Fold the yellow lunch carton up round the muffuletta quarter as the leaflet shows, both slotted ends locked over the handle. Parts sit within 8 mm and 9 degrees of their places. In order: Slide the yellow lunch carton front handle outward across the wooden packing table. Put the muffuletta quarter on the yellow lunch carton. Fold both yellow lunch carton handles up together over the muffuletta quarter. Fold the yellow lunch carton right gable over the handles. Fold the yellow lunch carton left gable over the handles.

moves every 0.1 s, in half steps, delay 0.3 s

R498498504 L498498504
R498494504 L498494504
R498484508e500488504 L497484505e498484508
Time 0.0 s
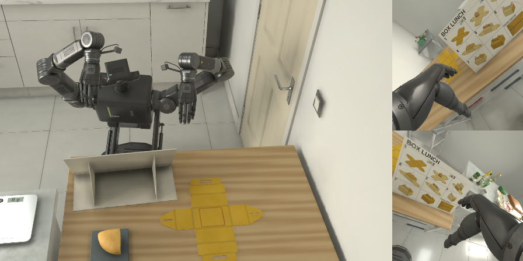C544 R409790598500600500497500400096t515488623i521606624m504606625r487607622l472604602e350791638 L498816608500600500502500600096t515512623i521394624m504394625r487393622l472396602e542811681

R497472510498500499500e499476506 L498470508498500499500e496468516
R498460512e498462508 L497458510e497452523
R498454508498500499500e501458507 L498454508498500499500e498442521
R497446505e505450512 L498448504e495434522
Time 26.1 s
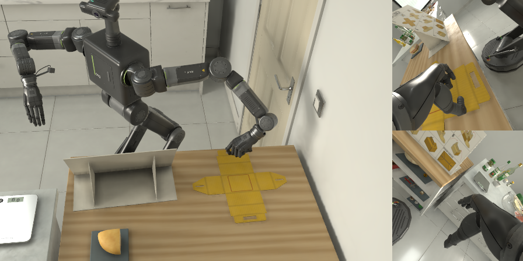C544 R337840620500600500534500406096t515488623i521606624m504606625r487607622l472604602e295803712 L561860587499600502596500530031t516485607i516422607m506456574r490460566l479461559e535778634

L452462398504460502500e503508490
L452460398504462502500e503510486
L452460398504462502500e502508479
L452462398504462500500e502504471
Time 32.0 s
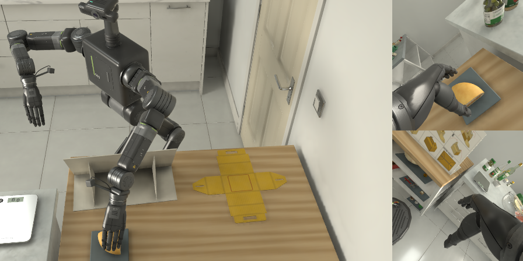C544 R337840620500600500534500406096t515488623i521606624m504606625r487607622l472604602e295804712 L436844471487599508505493600096t515511623i521395624m504394625r487394621l472396602e476758553

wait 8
L502526505499502502500t500498501i500502501m500503500r500503500l500502501
L502552505
L503568506500502500500
L499560502l500501501
L498546504
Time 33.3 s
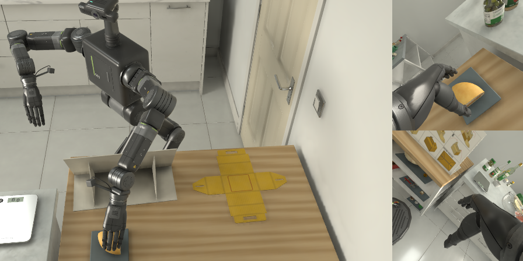C544 R337840620500600500534500406096t515488623i521606624m504606625r487607622l472604602e295804712 L436845471487599507506493600096t515511623i521396624m504395625r487395621l472397603e477758552

L498528504
L498510504
L501502503
hold
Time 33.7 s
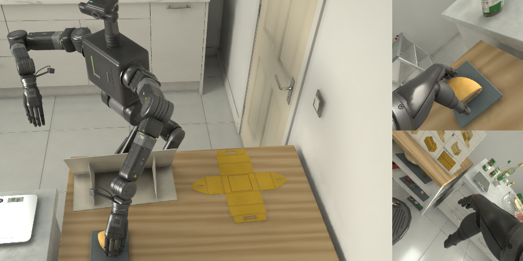C544 R337840620500600500534500406096t515488623i521606624m504606625r487607622l472604602e295804712 L436858471487599508507493600096t515509624i521397625m504397625r487397621l472398604e474764549

Ll500499500
hold
Lt500494500i500506500m500505500r500506500l500504502
Lt500488500i500511500m500511500r500512500l500508504
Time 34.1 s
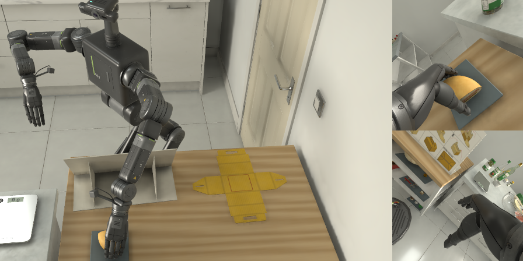C544 R337840620500600500534500406096t515488623i521606624m504606625r487607622l472604602e295804712 L436860471487599508507493600096t515509624i521397625m504397625r487397621l472399604e474765549

Lt499488500i500511500m500512500r500512500l500511504
Lt499489500i500511500m500512500r500512500l500511503
Lt499501500i500511500r500498500l500508501
Lt499496500i500499500m500499500r500501500l501501500
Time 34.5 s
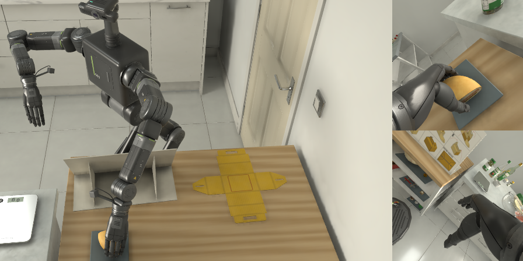C544 R337840620500600500534500406096t515488623i521606624m504606625r487607622l472604602e295804712 L436860471487599508507493600079t516500625i521407626m504405625r487405621l472406607e474765549

Lt499490501i500497500m500499500
Lt500486500i500499500l501498500
Lt500491500m500502499l500501501
Lm500504499r501503500l500503501
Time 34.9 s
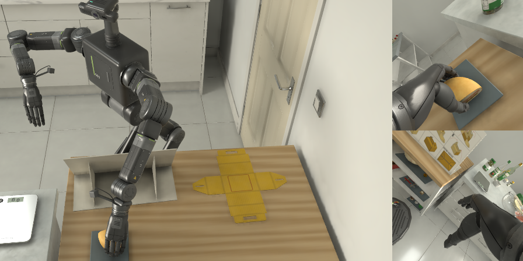C544 R337840620500600500534500406096t515488623i521606624m504606625r487607622l472604602e295804712 L436860471487599508507493600072t515500624i521415626m504411626r487408621l472413609e474765549

hold
Ll501501500
Ll501501500
Lt499493500i500503500m500504500
L498490504
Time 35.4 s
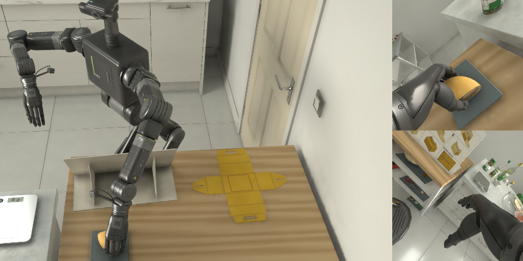C544 R337840620500600500534500406096t515488623i521606624m504606625r487607622l472604602e295804712 L436860471487599508507493600066t516493624i521413626m504410625r488409621l472412609e474765549

L500480504t499492500i500503500m501504500r500503500l500502500
L501456503
L503436504e520472517
L511420506l500502501e531468523
L526422511m500503500r500503500e542470527
L558440519e562478533
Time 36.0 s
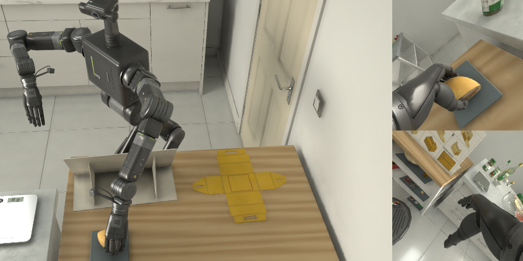C544 R337840620500600500534500406096t515488623i521606624m504606625r487607622l472604602e295804712 L436857471487599508507493600064t516492625i521414626m504411625r488410621l472413609e475763550

L586462525500502500500l501500500e580490540
L604480530e590504543
L606486531e587510546
L605488533t499493500i500503500m500504500e578510548
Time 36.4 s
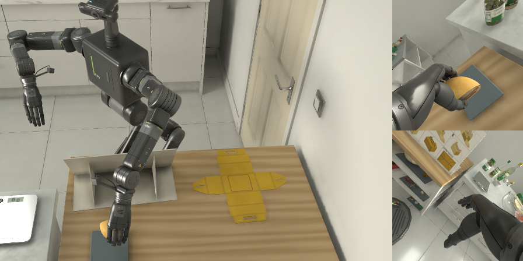C544 R337840620500600500534500406096t515488623i521606624m504606625r487607622l472604602e295803712 L442843473487599507507494600063t516491625i521415626m504412625r488411621l472414610e483757555

L605490533500502500500e570508551
L605488533l499500500e561506551
L606488531r500503500e555506550
L606490531e550506551
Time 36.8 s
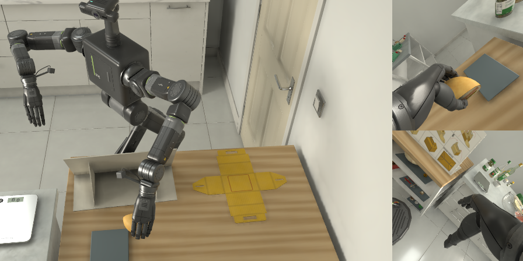C544 R337840620500600500534500406096t515488623i521606624m504606625r487607622l472604602e295804712 L463841478487599508507493600062t515490625i521415626m504412625r488411621l473413609e500758564

L607488534e546508549
L606492540e544508550
L604494544e541508551
L599498548e538510552
